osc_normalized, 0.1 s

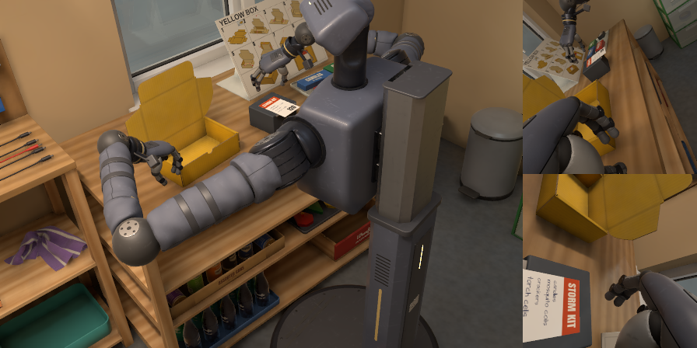R 561 -305 123, 30 -17 -94, 58 81 4, 69, tips 15 5 124, 24 89 126, 6 89 125, -10 40 66, -21 39 60. L 443 242 143, 2 -16 -99, -9 98 -17, 30, tips 14 -24 125, 24 -69 125, 7 -69 126, -10 -40 66, -21 -40 60. Base. Camera -571 940 1064, 55 -57 -62, -75 -66 -6

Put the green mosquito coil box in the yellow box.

[-0.002, -0.143, 0.000, 0.007, 0.012, -0.104, -0.44, 0.000, 0.000, 0.000, 0.000, 0.000, 0.000, 0.000, 0.000, 0.000, 0.000, 0.000, 0.000, 0.000, 0.000, 0.000, 0.000, 0.000, 0.000, 0.000, 0.000, 0.000, 0.37, 0.000, 0.000, 0.000, 0.000, 0.000, 0.000, 0.000, 0.000, 0.000, 0.000, 0.000, 0.000, 0.000, 0.000, 0.000, 0.000, 0.000, 0.000]
